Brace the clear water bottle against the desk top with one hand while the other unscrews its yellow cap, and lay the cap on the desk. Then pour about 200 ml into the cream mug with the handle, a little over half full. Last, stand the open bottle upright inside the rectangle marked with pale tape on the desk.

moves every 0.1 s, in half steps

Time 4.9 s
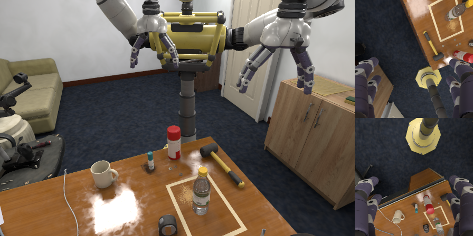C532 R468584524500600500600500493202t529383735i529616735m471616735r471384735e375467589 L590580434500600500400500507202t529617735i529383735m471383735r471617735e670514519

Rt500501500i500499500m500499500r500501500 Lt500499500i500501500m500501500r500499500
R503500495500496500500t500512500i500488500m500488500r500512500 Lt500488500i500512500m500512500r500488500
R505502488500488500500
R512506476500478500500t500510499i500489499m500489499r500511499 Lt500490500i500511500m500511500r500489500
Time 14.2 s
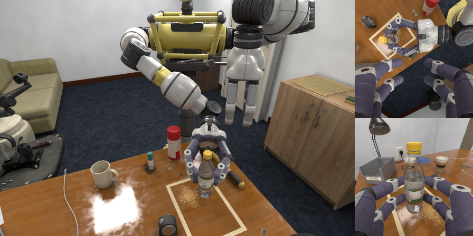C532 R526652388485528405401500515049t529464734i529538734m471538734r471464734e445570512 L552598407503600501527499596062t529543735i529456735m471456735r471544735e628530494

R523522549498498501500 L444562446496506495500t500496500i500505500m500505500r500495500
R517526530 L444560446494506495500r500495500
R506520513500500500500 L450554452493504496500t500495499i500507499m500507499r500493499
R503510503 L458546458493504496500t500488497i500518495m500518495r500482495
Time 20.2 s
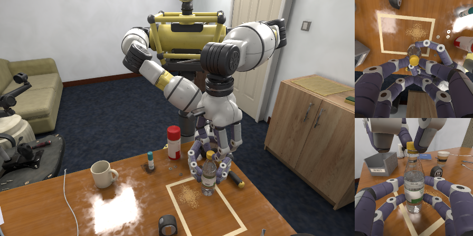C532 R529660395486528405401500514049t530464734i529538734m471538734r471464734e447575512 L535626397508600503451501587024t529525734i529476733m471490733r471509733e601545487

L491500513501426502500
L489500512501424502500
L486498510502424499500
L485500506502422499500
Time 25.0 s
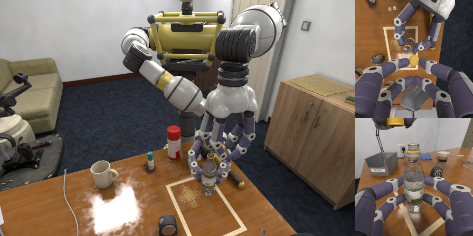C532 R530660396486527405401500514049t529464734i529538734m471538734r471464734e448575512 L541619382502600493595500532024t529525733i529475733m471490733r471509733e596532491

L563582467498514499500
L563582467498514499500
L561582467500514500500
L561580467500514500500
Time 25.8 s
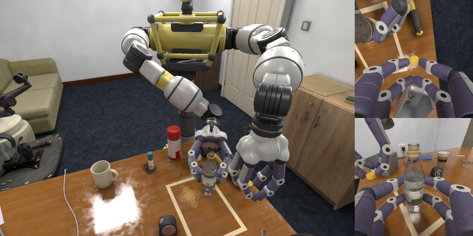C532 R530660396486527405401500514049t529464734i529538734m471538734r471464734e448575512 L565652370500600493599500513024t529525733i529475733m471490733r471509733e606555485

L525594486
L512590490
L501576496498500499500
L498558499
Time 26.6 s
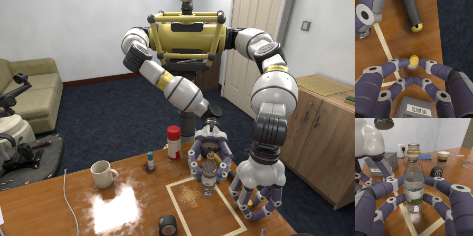C532 R530660396486527405401500514049t529464734i529538734m471538734r471464734e448575512 L567675368501600492599500511024t529525733i529475733m471490733r471509733e605570484

L502510499
L500504500498500501500
hold
hold
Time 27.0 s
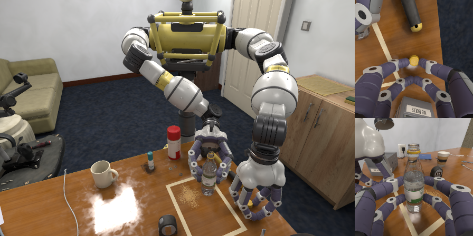C532 R530660396486527405401500514049t529464734i529538734m471538734r471464734e448575512 L568675368501600492599500511024t529525733i529475733m471490733r471509733e606569484

L499504498t500484494i499523491m500522489r500478489
Lt500495498i500508498m500508497r500492497
Lt500501500i500499500m500499500r500501500
Lt500503500i500497500m500497500r500503500
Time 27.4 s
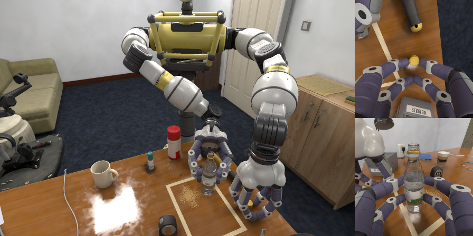C532 R530660396486527405401500514049t529464734i529538734m471538734r471464734e448575512 L568675368501600492599500511027t529526734i529474734m471489734r471511734e605570484

L500504500500500500500t500505500i500495500m500495500r500505500
Lt500518500i500482500m500475500r500524500
Lt500527501i500466500m500465501r500535501
Lt500542500i500453499m500461501r500543501
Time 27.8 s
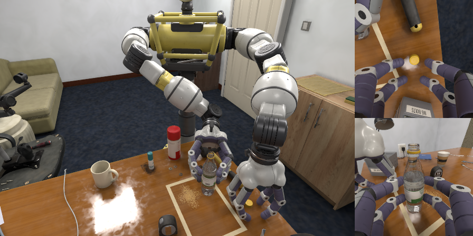C532 R530660396486527405401500514049t529464734i529538734m471538734r471464734e448575512 L568675368501600492599500511070t529548734i529452733m471462734r471538734e605570484

L499504498t500552497i500443496m500459500r500542500
Lt500547495i500452495
Lt500509500i500467495m500483500r500516500
Lt500484503i500507502
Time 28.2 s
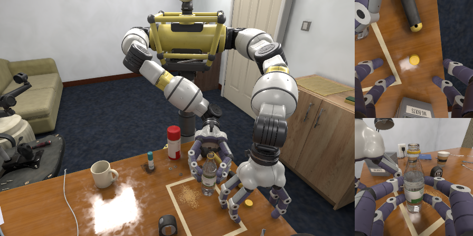C532 R530660396486527405401500514049t529464734i529538734m471538734r471464734e448575512 L568676368501600492599500511167t529590732i529398729m471428735r471572735e605570484

Lt500478504i500525505
Li500527505m500499500
Lt500493501
Lt500497500i500510501m500510499r500490499
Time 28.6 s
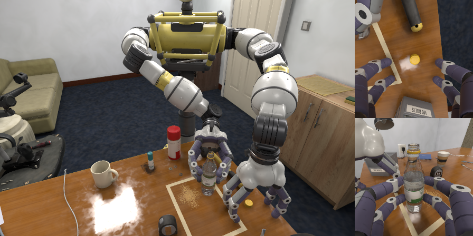C532 R529660396486527405401500514049t529464734i529538734m471538734r471464734e448575512 L567675368501600492599500511125t529574735i529423734m471428735r471573735e605570484

Lt500488499i500521500m500524498r500476498
Lt500478498i500534498m500534496r500465496
Lt500482498i500529498m500519498r500480498
L500504500t500497500i500508500m500499501r500501501
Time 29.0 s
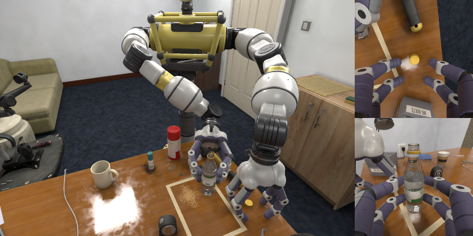C532 R530660396486527405401500514049t529464734i529538734m471538734r471464734e448575512 L568676368501600492599500511075t529554733i529454732m471457732r471542732e605570484

Lt500508501i500490501m500485502r500516502
Lt500511501i500484502m500482502r500518502
Lt500509501i500485502m500486501r500514501
Lt500507501i500487502m500489501r500510501
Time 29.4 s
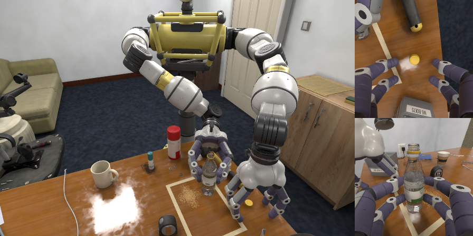C532 R530660396486527405401500514049t529464734i529538734m471538734r471464734e448575512 L568675368501600492599500511098t529565734i529442734m471438734r471562734e605570484

R498502499 L500502500t500506500i500484501m500490500r500510500
R498492499 L500494500t500506500i500482500m500491500r500509500
R499478498 L499482498i500483500r500507500
R500454500 L499458498i500492500
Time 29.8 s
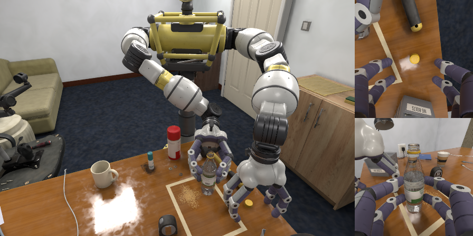C532 R529658395486528405401500514049t529464734i529538734m471538734r471464734e447574512 L568673368501600492599500511124t529572735i529423735m471428734r471572735e606569484

R500432500 L500436500t500501500i500501500
R500418500 L501418502i500505500m500499500
R500414500e490438501 L501408502
R500406500 L500398500
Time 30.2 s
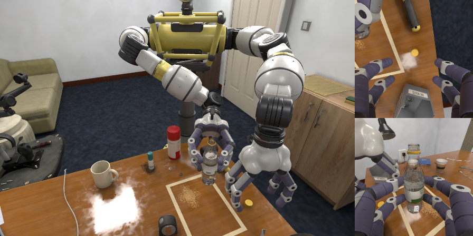C532 R529642396486528405401500514049t529464734i529538734m471538734r471464734e444564512 L568656368501600491599500511121t529572735i529426735m471428734r471572735e608559485

R496406501 L501394502
R482414503500502500500 L499396502i500501500
R464428506498504501500 L497398503502502499500
R443452513498506501500 L483400511500508500500
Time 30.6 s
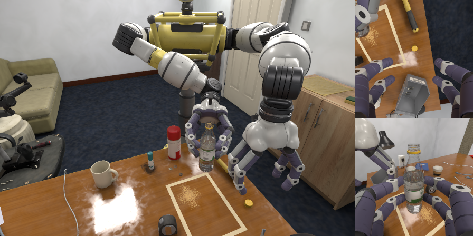C532 R525625397485528405401500515049t529464734i529538734m471538734r471464734e438552513 L567634368501600491600500510120t529572735i529427735m471428734r471573735e608549486

R425472516498510501500 L468404518498516501500e500438513
R413488517498510501500 L450418529496524499500
R414496519500510500500 L438430537496528499500
R410500520500512500500e449482505 L428438544496532499500
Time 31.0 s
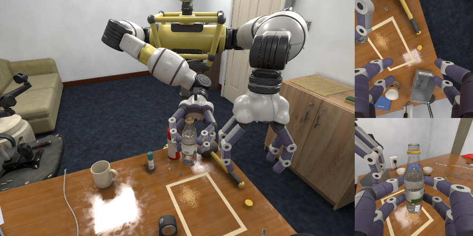C532 R507623401480528406402500521049t529464734i529538734m471538734r471464734e426547514 L556618374500599487600499492120t529572735i529427735m471428734r471573735e611536490

R410498520498512501500 L424440546496536501500
R410498520499512502500 L424444547497536503500
R411502518501512502500 L426444545495534504500
R410502518501514502500 L424444546495536506500
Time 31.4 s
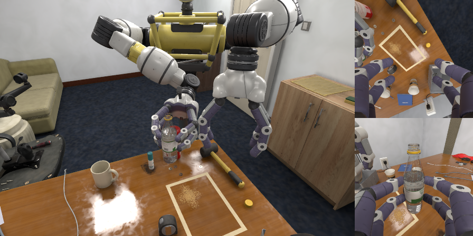C532 R489623405474528408404500527049t529464734i529538734m471538734r471464734e414543515 L540606384496598482594498467120t529572735i529427735m471428734r471573735e614526493

R412500520500514500500 L424442546497536505500
R416498521500512500500e451490510 L430448544497534505500
R422500517500510500500e455488511 L432452539497532505500
R435500513501510502500e467488510 L447462532499526504500
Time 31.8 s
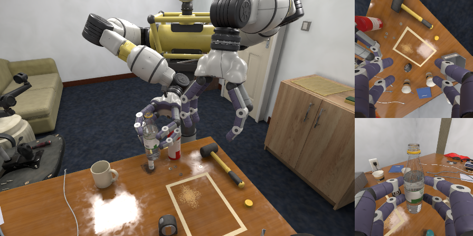C532 R472623409468527409406501533049t529464734i529538734m471538734r471464734e403541517 L526595392489598481584499445120t529572735i529427735m471428734r471573735e614520496

R455500509 L461472522499518504500
R478500504 L482488510
R492500502500504500500 L495496504
hold
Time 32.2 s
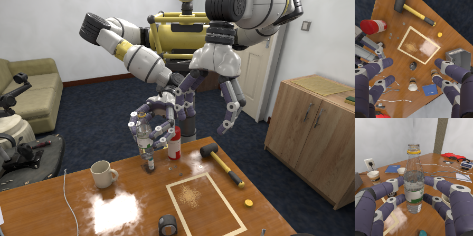C532 R467623410466528410407500535049t529464734i529538734m471538734r471464734e399540518 L522593395487597481581499441120t529572735i529427735m471428734r471573735e613518496

hold
R478498504500504500500 L484488509501510502500
R455498511500506500500 L463472522499518502500
R432498516498506501500 L441456534497526503500
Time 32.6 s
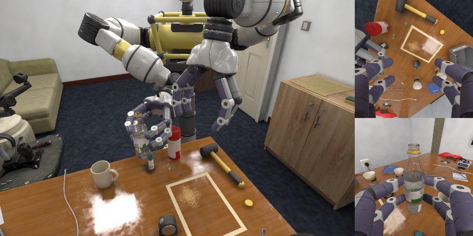C532 R462623412463528411408500538049t529464734i529538734m471538734r471464734e397540519 L517589397484597482575500434120t529572735i529427735m471428734r471573735e613518497

R420498519498508501500 L431448541495532504500
R412498520501510502500e447488520 L426446545495536506500
R414498519501510502500e450486521 L426446545495534506500
R414498521500510500500e450490521 L426446545498534507500
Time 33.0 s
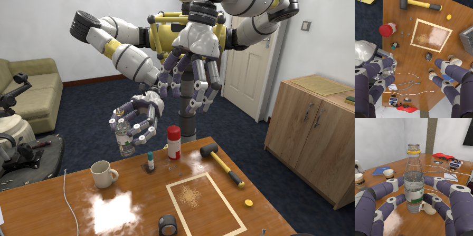C532 R444623416459527413410500543049t529464734i529538734m471538734r471464734e386538523 L501578406477596483557499418120t529572735i529427735m471428734r471573735e609515498

R413500522500512500500e448494522 L425444543498536507500
R410500520500512500500e449494524 L425446541498536507500
R414500519500512500500 L427446541498534507500
R414496519500512500500 L430448539498532507500
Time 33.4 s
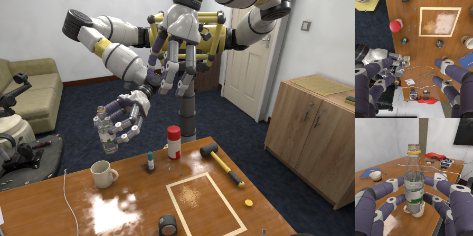C532 R426623420453528416413501549049t529464734i529538734m471538734r471464734e374537528 L486566415469594488534499406120t529572735i529427735m471428734r471573735e602513498

R416496521501510502500 L436454538500530506500
R414498521501510502500 L448464530500524506500
R412500520500512500500e451492531 L457470523500520506500
R414500519500512500500e457494530 L470478517499514504500
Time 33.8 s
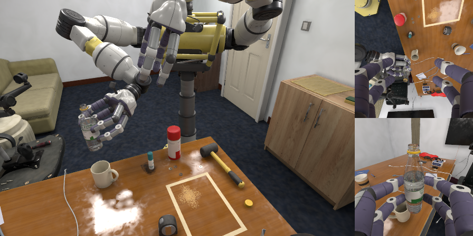C532 R408623425447528420416500555049t529464734i529538734m471538734r471464734e363537535 L475559422464593493517500401120t529572735i529427735m471428734r471573735e594513499

R418502520501510502500e459496529 L481486512501508502500
R420512519504510505500e465502523
R428524517504510507500e477508513 L498498501
R446546514508508514500e495518497
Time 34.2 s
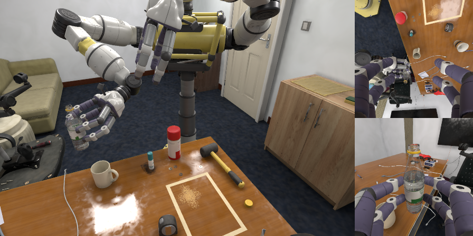C532 R391627429442528424420496560049t529464734i529538734m471538734r471464734e355537540 L473558423463593494515500401120t529572735i529427735m471428734r471573735e592513499

R462566513512504519500e513526481
R480582510517502522500e532532468
R490586507517502522500e542536460
R496584507518502524500
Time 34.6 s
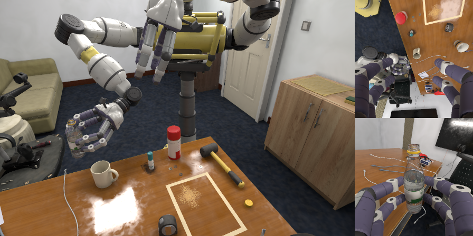C532 R387643431437527427422477559049t529464734i529538734m471538734r471464734e360543535 L473558423463593494515500401120t529572735i529427735m471428734r471573735e592513499

R496578507519502523500
R497558505520502525500
R501536502520500525500
R502518501521500523500
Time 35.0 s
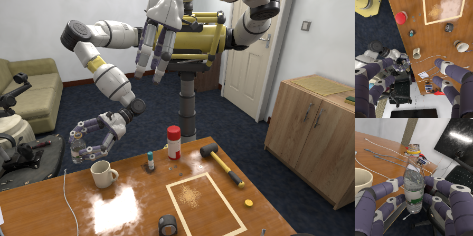C532 R386655432432524431429455555049t529463734i529538734m471538734r471463734e369550528 L473558423463593494515500401120t529572735i529427735m471428734r471573735e591513499

R502508501521500523500
R502502499519502522500
R502502499516502518500 L500500500
R502500499510500514500
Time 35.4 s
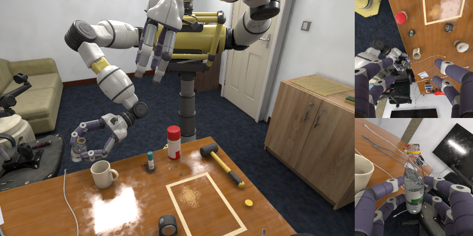C532 R386656432428522434437439548049t529463734i529538734m471538734r471463734e377549524 L473558423463593494515500401120t529572735i529427735m471428734r471573735e592513499

R500500500507500510500
hold
hold
hold
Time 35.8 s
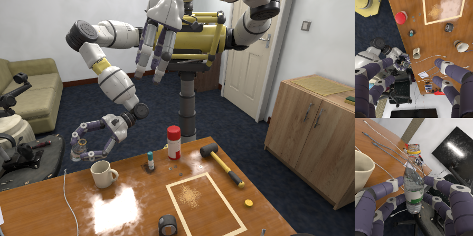C532 R386656432427521435440436547049t529463734i529538734m471538734r471463734e379549523 L473558423463593494515500401120t529572735i529427735m471428734r471573735e592513499

hold
R504498499507500508500
R507498496513500517500
R513498494519500523500
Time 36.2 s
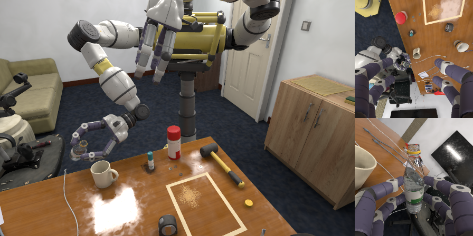C532 R386656431426519436445429543049t529463734i529538734m471538734r471463734e382549522 L473558423463593494515500401120t529572735i529427735m471428734r471573735e592513499

R516498491521500527500
R517496489521500529500
R519498488521500529500
R519496488521500527500
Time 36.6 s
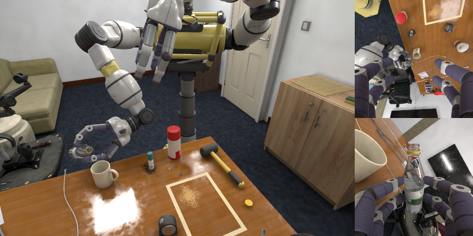C532 R390655429422513438461413530049t529463734i529538734m471538734r471463734e393550518 L473558423463593494515500401120t529572735i529427735m471428734r471573735e591513499

R519496488521500527500e544516485
R512498492519500523500e524518491
R507500496516500520500t500516495i500479494m500479494r500520494e513518494
R502500499513500517500e505516496
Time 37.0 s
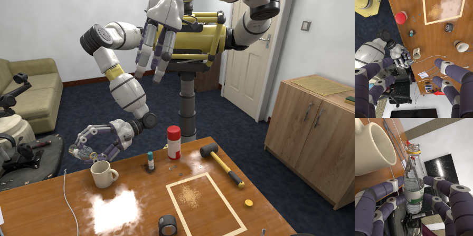C532 R392655427420508440477404518049t529463734i529538734m471538734r471463734e399553516 L473558423463593494515500401120t529572735i529427735m471428734r471573735e592513499

R501496502510498514500
R499496502508498512500e499512498
R497498503505500511500
R495500504507500508500
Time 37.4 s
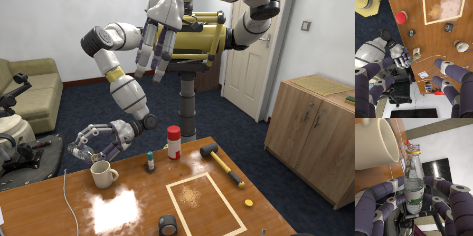C532 R391655428420505440485402512049t529463734i529538734m471538734r471463734e400555515 L473558423463593494515500401120t529572735i529427735m471428734r471573735e592513499

R497498503507500508500e500504500
R499496502504500507500 Le501496502
R499498502504500505500e496510499
R498494501504500505500e496506499
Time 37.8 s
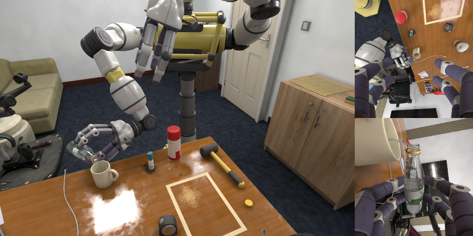C532 R391654428420504440489401508049t529463734i529538734m471538734r471463734e399556515 L473557423463593494515500401120t529572735i529427735m471428734r471573735e592512500

R497498503504500505500
R498496501502500506500
R499498502
R501496502503500503500
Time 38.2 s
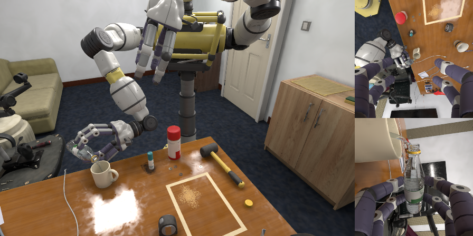C532 R390654429420503441492401506049t529463734i529538734m471538734r471463734e399556515 L473558423463593494515500401120t529572735i529427735m471428734r471573735e592512500

R499496502503500503500e494502502
R498496501503500503500e494502502
R498498501503500503500e496502501
R500494500501500504500
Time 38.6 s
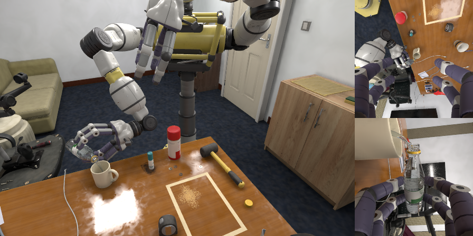C532 R390653429420502440495400504049t529463734i529538734m471538734r471463734e399556516 L473558423463593494515500401120t529572735i529427735m471428734r471573735e592513500

R501494502501500504500
R500494500501500504500
R500494500503500503500e496500501
R500494500503500503500e494500502
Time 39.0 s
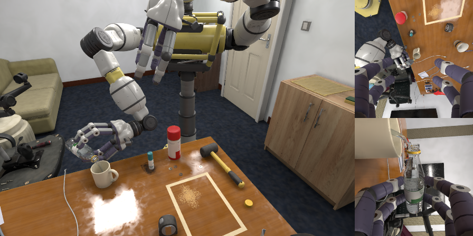C532 R390653429420501440497400502049t529463734i529538734m471538734r471463734e399556516 L473558423463593494515500401120t529572735i529427735m471428734r471573735e591513500

R499494502503500503500e496500501
R498494501502500506500
R500494500
R500494500501500504500
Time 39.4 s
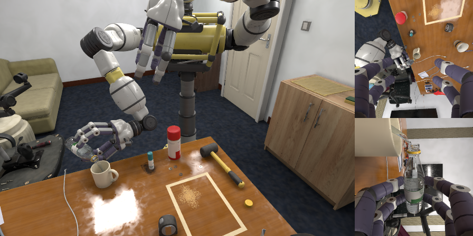C532 R390652429420500440500400501049t529464734i529538734m471538734r471463734e399556516 L473558423463593494515500401120t529572735i529427735m471428734r471573735e591513500

R500494500503500503500e500498500
R500494500503500503500e496504499
R500496500503500503500
R500496500
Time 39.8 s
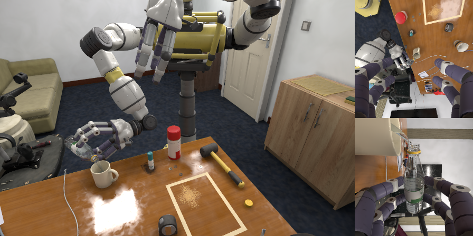C532 R390651429420499441502400498049t529464734i529538734m471538734r471463734e398556516 L473557423463593494515500401120t529572735i529427735m471428734r471573735e592512500

hold
hold
hold
hold
